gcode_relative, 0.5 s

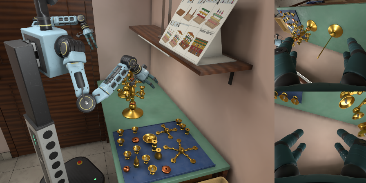R 440 -420 302, 69 -7 -72, 11 99 1, 72, tips 19 -44 131, 19 44 131, -19 44 131, -19 -44 131. L 460 200 421, -2 -59 -81, 56 66 -50, 112, tips 19 66 131, 19 -66 131, -19 -66 131, -19 66 131. Base. Camera -369 -1130 782, 63 63 -45, 71 -71 -1

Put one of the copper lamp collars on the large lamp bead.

T1 G91 G1 X-89.2 Y-29.7 Z-78.4 A-0.1 B-1.2 C1.0 S71.5
